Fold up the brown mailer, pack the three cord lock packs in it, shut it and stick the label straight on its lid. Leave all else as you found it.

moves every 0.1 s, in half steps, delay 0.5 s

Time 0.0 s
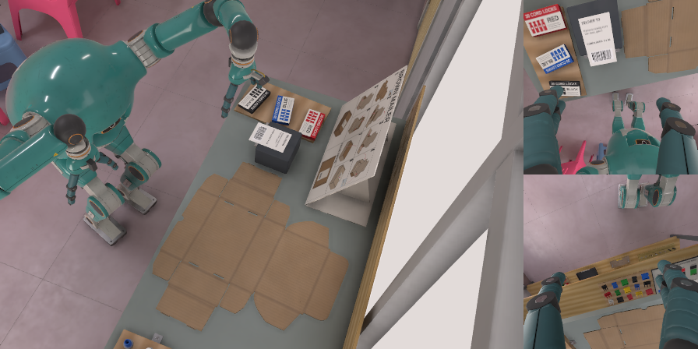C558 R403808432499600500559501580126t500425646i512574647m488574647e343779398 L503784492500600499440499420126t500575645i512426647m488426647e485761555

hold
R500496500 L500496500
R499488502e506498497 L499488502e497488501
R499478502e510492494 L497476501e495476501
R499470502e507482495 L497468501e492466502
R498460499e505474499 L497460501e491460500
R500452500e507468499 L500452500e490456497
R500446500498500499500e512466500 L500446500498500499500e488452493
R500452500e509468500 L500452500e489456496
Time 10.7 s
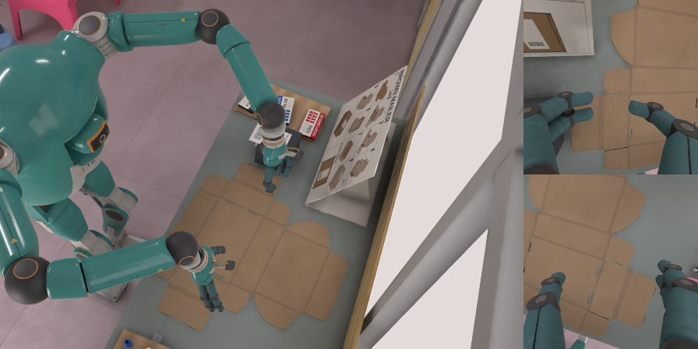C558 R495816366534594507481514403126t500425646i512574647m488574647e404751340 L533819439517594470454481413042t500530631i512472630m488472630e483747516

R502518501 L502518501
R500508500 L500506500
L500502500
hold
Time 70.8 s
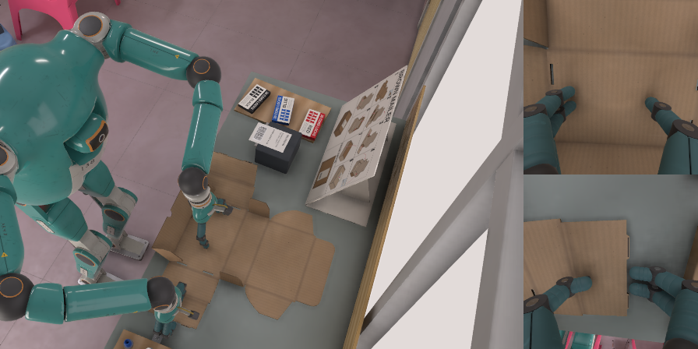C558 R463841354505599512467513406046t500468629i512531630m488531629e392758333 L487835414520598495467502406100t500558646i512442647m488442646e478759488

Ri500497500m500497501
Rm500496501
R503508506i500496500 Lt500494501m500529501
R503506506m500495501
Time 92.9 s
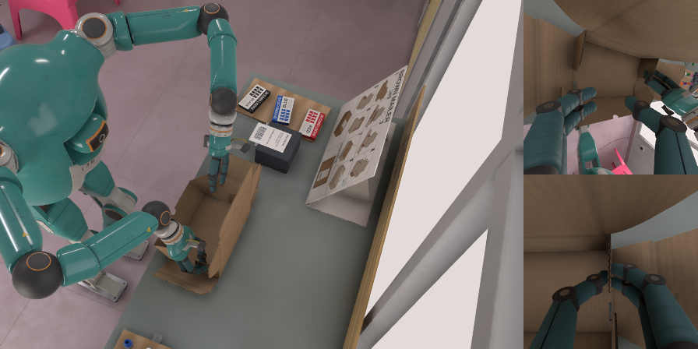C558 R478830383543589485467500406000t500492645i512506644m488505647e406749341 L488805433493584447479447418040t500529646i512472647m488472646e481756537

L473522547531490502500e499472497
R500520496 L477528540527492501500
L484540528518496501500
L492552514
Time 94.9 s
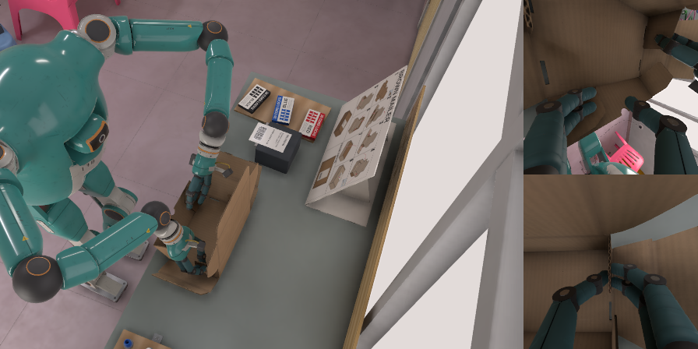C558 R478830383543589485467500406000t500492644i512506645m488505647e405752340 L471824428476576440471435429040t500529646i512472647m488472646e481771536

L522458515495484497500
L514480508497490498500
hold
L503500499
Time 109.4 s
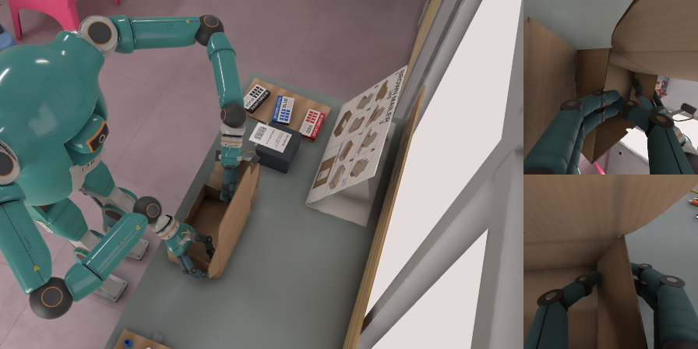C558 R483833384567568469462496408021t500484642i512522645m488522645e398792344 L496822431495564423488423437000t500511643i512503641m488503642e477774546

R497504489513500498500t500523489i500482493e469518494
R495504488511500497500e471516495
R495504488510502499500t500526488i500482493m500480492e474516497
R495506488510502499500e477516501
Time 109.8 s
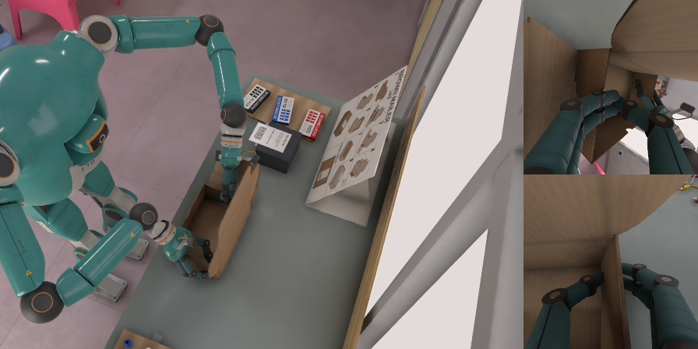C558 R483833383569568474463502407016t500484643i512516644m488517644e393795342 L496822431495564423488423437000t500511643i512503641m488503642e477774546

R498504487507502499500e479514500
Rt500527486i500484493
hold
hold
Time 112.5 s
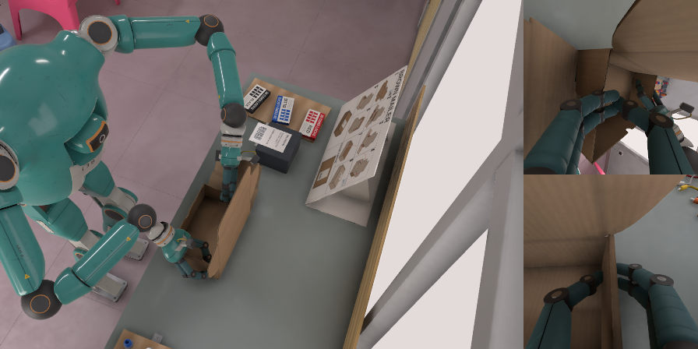C558 R482833382568567472463499407011t500484644i512512644m488512644e388808349 L496822431495564423488423437000t500511643i512503641m488503642e477774546

R501510494t500520491i500488495m500488495e494512506
R501510494503502502500i500487495m500487495e490520510 Lm500487505
R501508494507502499500t500524489i500485494m500485494e485520510
R499508493511500497500t500527486i500483492m500483492
R499508493516500496500t500528485i500483492m500482492
R501506494519500495500
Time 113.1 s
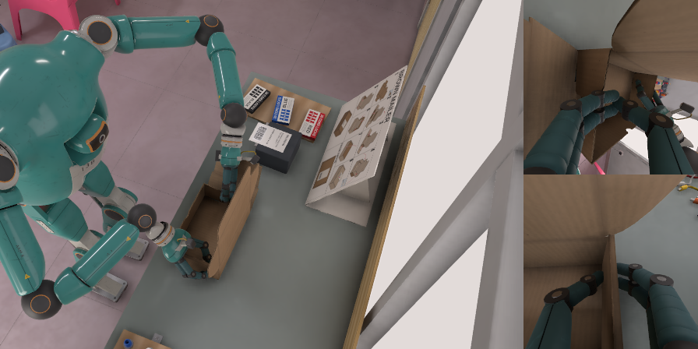C558 R482833382568568473464499407011t500484644i512512644m488512645e388809349 L496822431495564423488423437000t500511643i512503641m488503642e477774546

R501506494517500494500i500484493e474518506
R501504494515502495500e475524511
R501504494511502497500i500486494 Lm500486505
Re489512507
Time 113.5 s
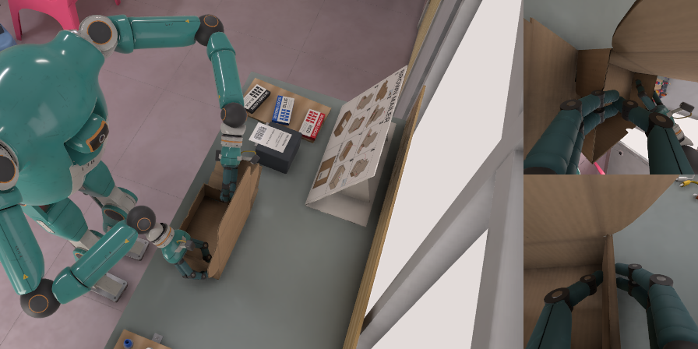C558 R482833381570568477464505407011t500483645i512511644m488512644e384812350 L496822431495564423488423437000t500511643i512503641m488503642e477774546

R500504496
R500504496503502499500
hold
R502506497t500527486i500489496m500484494
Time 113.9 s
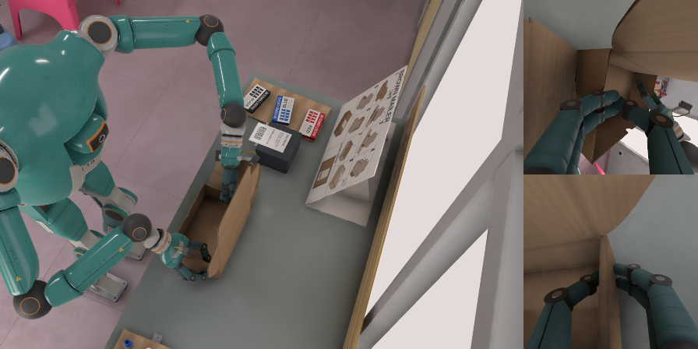C558 R482833381572567484464517408011t500483645i512509643m488512644e380815351 L496822431495564423488423437000t500511643i512503641m488503642e477774546

R502512497501502498500t500521490i500494498m500489496
R502518497498502496500t500516493i500498500m500493498
R501528498493502496500t500513495i500500501m500495499
R501534498491502495500t500511496i500501501m500496500
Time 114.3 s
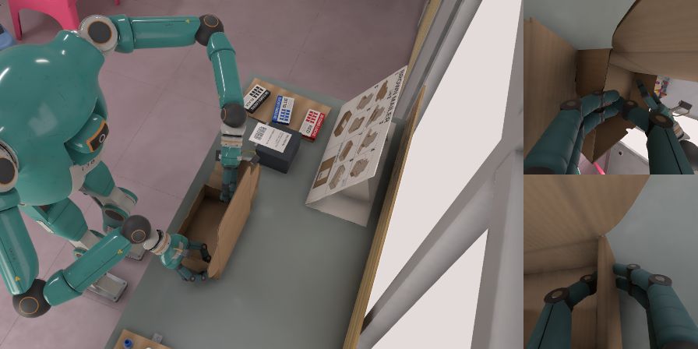C558 R482833381573567485464518408010t500483645i512509643m488512644e380816352 L496822431495564423488423437000t500511643i512503641m488503642e477774546

R501540498490502497500t500509497m500497500
R501544498489504496500t500507497
R500544500490506494500t500506498m500498499
R501542503490506494500
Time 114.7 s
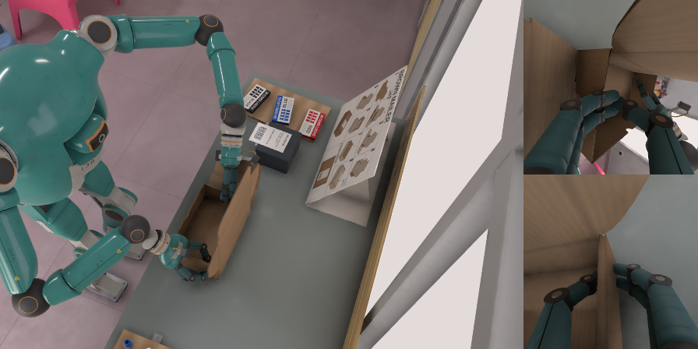C558 R482833381575564483464517408012t500483645i512511644m488513645e379817353 L496822431495564423488423437000t500511643i512503641m488503642e477774546

R501540503t500505499i500501500m500499500
R502538501
R501536503
Rm500499500 L500528504
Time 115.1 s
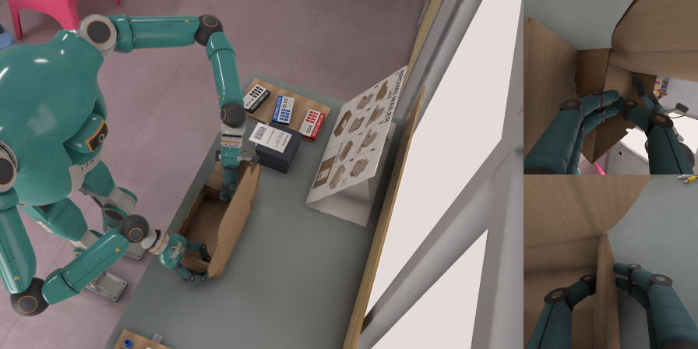C558 R482834381576562481466514407012t500483644i512511645m488513645e378818353 L496822431495564423488423437000t500511643i512503641m488503642e477774546

Rt500505498
Ri500501500
Rm500500499
hold
Rt500508497i500498499m500498499
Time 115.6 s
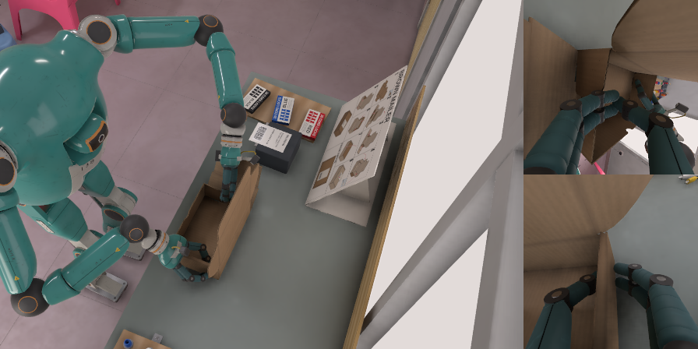C558 R482834381576563481466513407013t500483645i512512645m488513645e378818353 L496822431495564423488423437000t500511643i512503641m488503642e477774546

Rt500517493i500491497m500490497
R501538503491508492500t500526486i500483492m500483492
R501540503484508496500t500527485i500484492m500482491
R501542503477508496500t500527485i500483492m500481491 Li500489505
R501542503471508498500i500484493m500482492
R501544505469508501500
R501546507467510502500m500486493
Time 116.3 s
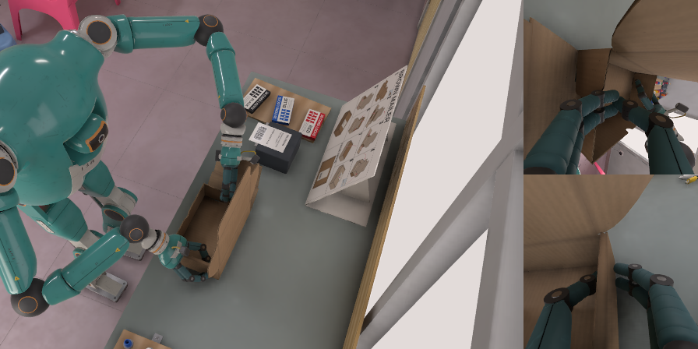C558 R482834381576562481466513407009t500485644i512510644m488512645e378818353 L496822431495564423488423437000t500511643i512503641m488503642e477774546

R502550508467510502500m500488494
R501554510468512503500
R501558510471514502500
R502562513t500532483i500489494m500493496 L499530502
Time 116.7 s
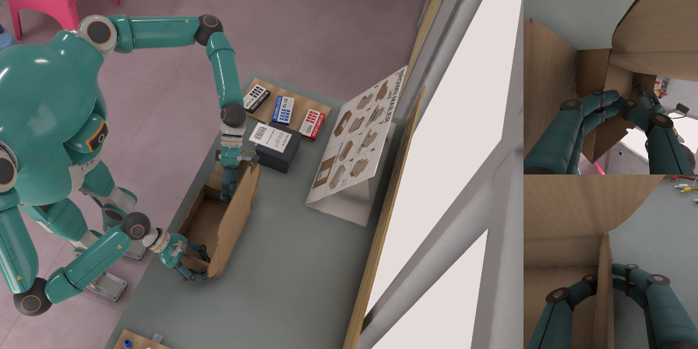C558 R482834380574562474467499406003t500486644i512506643m488506643e381817354 L496822431495564423488423437000t500511643i512503641m488503642e477774546

R502564513489518499500
L498532503
hold
hold
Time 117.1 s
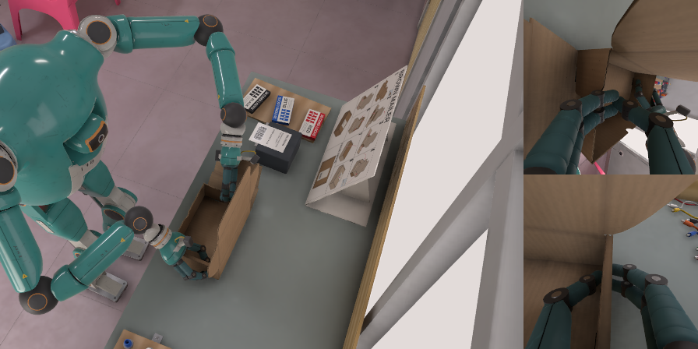C558 R482833379572560465471480406004t500481645i512504642m488500641e384817355 L496822431495564423487423437000t500511643i512503641m488503642e477774546

R501562514493520496500t500528487i500493496m500498499
R501560514499520495500t500522491i500498499m500503501
R501556514504518493500t500519493i500501500m500505502
R503554515512518491500t500516495i500502501m500506503
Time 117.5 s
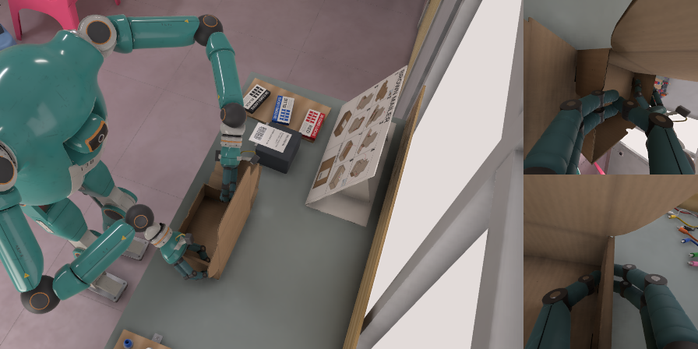C558 R482833379572559464472477407004t500480645i512504642m488499640e384817355 L496822431495564423487423437000t500511643i512503641m488503642e477774546

R503550515519518488500t500514496i500503501m500506503
R502546513522516485500t500511497m500505502
R503542511522514485500t500509497i500502501m500504501
R501538510521512484500t500507498i500502501
R501534507513510485500t500507498i500499500m500499500
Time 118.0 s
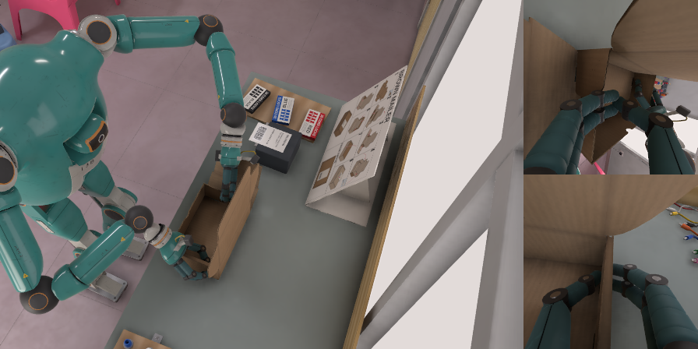C558 R482833379573561468470485406006t500482645i512506643m488504642e383818355 L496822431495564423487423437000t500511643i512503641m488503642e477774546

Rt500505498i500499500m500498500
Ri500498500
hold
Rt500504499
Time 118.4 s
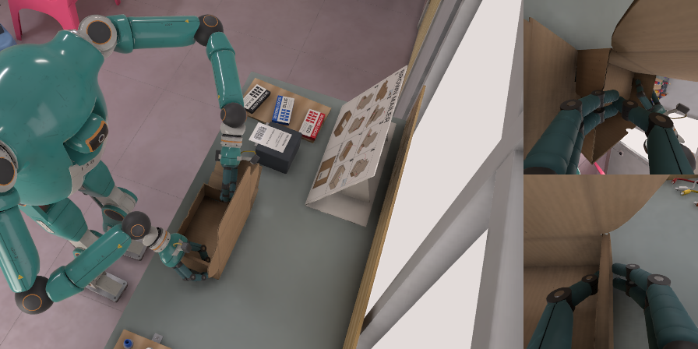C558 R482834381575562479467508406006t500487644i512510645m488511645e379820355 L496822431495564423488423437000t500511643i512503641m488503642e477774546

R501526503497504494500t500503499i500499500m500498500
R502512501498502499500t500502499i500500501
R503502499500502500500t500501500m500499500e502498497 Lm500486505
R504500498502502501500 L500530504i500489505
R503498499503504502500
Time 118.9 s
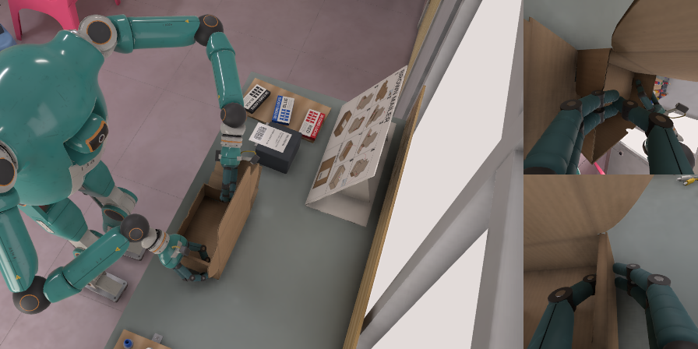C558 R482834381576562480466511407006t500488644i512510645m488512645e378820355 L496822431495564423488423437000t500511644i512503641m488503642e477774546

R503498499504504505500
R503500499504502505500
hold
hold
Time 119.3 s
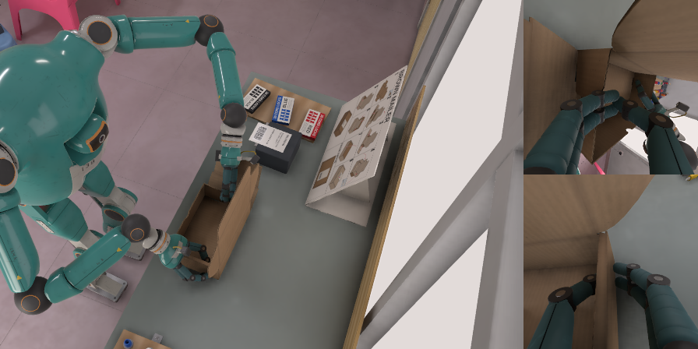C558 R482834381574565481466512407007t500487645i512511646m488512646e379819354 L496822431495564423488423437000t500511644i512503641m488503641e477774547

Rt500503499m500497499
R503512499498500499500
R502518501498500496500
R500524500496502495500
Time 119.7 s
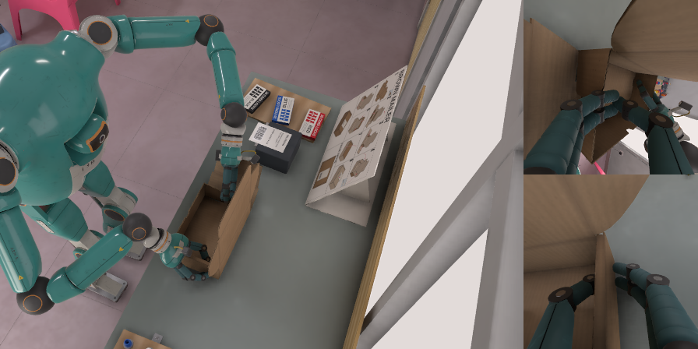C558 R482833381571568482464514408008t500487645i512511646m488513646e381819355 L496822431495564423488423437000t500511644i512503641m488503642e477774547

R500528500495502493500t500503499i500499499
R500534500493502492500t500504499i500498499m500497499
R499540502491502492500m500496499
R499544502491502492500t500505498i500498499 L499532502
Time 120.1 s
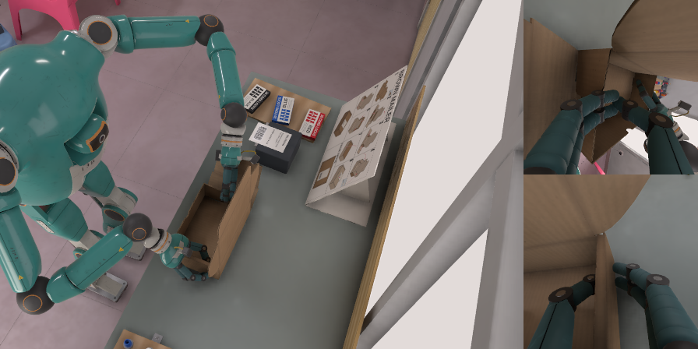C558 R482834381572566481464514408007t500487645i512511646m488512646e380819355 L496822431495564423488423437000t500511644i512503641m488503642e477774546

R501544503492504491500t500506498m500496499
R501540503491506488500
R501538503i500498499
hold
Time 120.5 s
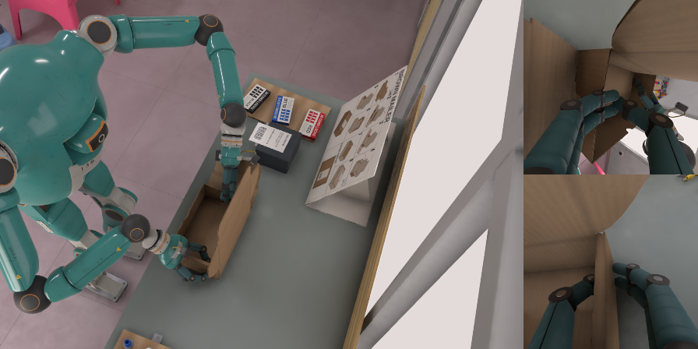C558 R482834381575563480464512407006t500487645i512510646m488512646e378820356 L496822431495564423488423437000t500511644i512503641m488503641e477774546

R500536504 L500530504i500489505
hold
L498528503
hold
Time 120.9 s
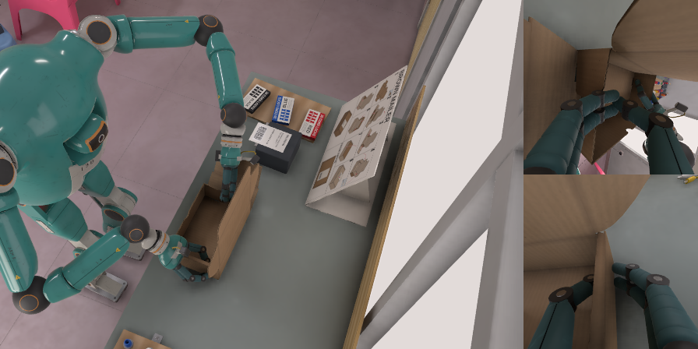C558 R482834380575563480466511407006t500487645i512509645m488511646e378820355 L496822431495564423488423437000t500511644i512503641m488504641e477774546

hold
R500538504t500513494i500493497m500491496
Rt500523487i500485493m500484492
R500540504491508492500t500529482i500480490m500479489
R500542504482508495500
R500544504475508500500m500480490
R501546505469508501500
R501548507469510501500 L499530502m500486505
R500552509468512503500t500532482
